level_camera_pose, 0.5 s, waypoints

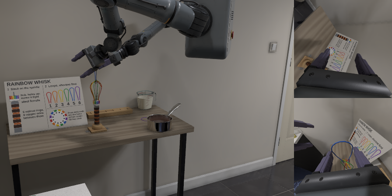R -257 247 1557, -85 43 -32, -35 1 94, 65. L -318 233 1381, -80 57 19, -49 -80 34, 80. Base. Camera 617, 0 26 96, 100 -2 0
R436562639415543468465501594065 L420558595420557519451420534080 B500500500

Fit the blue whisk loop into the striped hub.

R436579639415543468465501594057
